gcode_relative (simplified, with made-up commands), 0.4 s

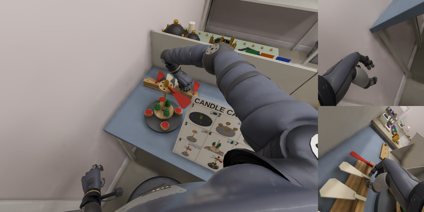R 563 -360 818, -8 0 -100, -73 -68 6, 7, tips 15 31 124, 15 62 126, 6 43 74, -10 40 66, -22 39 60. L 310 200 687, 26 2 -97, -96 -8 -26, 30, tips 15 -24 124, 23 -69 125, 7 -69 125, -10 -40 66, -21 -39 60. Base. Head -21 55. Camera 117 -26 1420, 53 -21 -82, -36 -93 0

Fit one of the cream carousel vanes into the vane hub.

T1 G91 G1 X0.0 Y0.0 Z0.0 A0.0 B0.0 C0.0 S0.6
T1 M100 (thumb) 0.1 4.0 -0.1
T1 M100 (index) 0.2 -5.9 0.1
